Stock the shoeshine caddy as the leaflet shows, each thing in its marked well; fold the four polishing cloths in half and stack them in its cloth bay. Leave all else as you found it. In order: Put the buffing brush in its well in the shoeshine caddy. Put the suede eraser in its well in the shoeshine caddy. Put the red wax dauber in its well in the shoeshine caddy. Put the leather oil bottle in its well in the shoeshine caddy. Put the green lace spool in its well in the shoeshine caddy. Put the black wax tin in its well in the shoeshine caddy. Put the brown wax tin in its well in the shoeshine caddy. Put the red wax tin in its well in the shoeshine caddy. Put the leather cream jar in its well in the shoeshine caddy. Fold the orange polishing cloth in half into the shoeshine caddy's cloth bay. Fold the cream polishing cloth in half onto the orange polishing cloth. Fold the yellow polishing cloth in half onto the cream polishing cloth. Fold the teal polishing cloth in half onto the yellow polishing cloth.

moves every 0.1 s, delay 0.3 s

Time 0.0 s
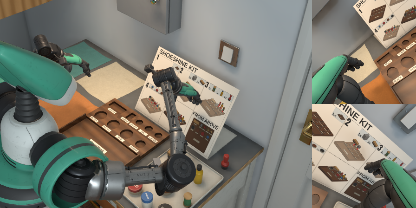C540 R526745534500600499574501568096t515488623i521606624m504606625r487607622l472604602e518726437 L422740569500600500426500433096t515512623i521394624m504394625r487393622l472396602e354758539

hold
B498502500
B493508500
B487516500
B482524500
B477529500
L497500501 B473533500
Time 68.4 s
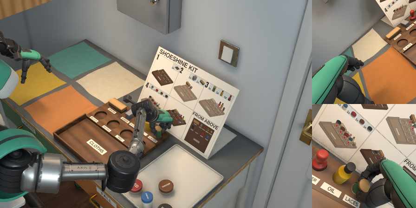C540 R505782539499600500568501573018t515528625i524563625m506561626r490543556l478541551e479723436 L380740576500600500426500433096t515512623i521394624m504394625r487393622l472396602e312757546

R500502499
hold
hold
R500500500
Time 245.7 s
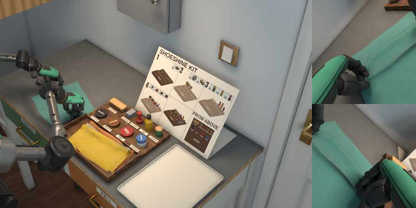C540 R413790574500600501568500573000t516533623i525544624m504543621r490540561l479540556e420746474 L384789615500600500412500452004t516455624i524433626m506438625r490460566l479461559e280724587

Rt502523491m498492496l500500498 Lt502482491m500510496r500500497l501499498
Rt502524491 L499504501i499509497l500500498
Rr499501499l500501499 Lr500500497l500500498
Rr499501499l500501499 Ll500500498
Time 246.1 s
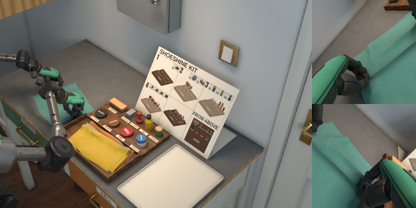C540 R413790574500600501568500573000t516533624i522546624m507544623r491540558l479540553e420746474 L384789614500600500412500453000t516451622i523438624m506440624r490460562l479460556e280724587

Lr500499497l500499498
Rr500501499l500501499 Lr500499497l500499498
Rr500502499
L499505500r500499498l500499499
Ll500499499
Lr499499499
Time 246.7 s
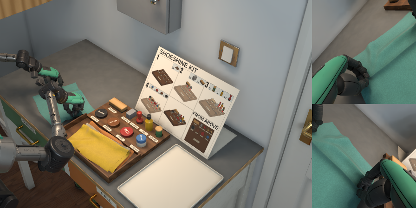C540 R413790574500600501568500573000t516533624i522546624m507544623r490542556l478541551e420746474 L384789615500600500412500453000t516451622i523438624m507440624r490459558l479459552e280724587

L499504501r499498499
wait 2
R501502501 L499502500
R501499501 L499500500
R500495501500501500500 L500495500
R500489501 L500489500
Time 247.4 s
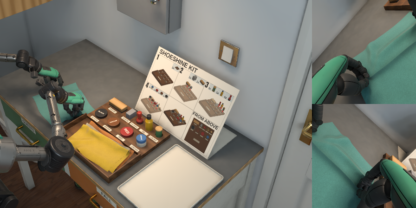C540 R413790574500600501568500573000t516533624i522546624m507544623r490543556l478542551e420746474 L384789615500600500412500453000t516451622i523438624m507440624r490457556l478458551e280724587

R499483500 L500482500
R499479500m498492495 L500478499
R500476500 L501476499
R500475500499500500500 L500474500
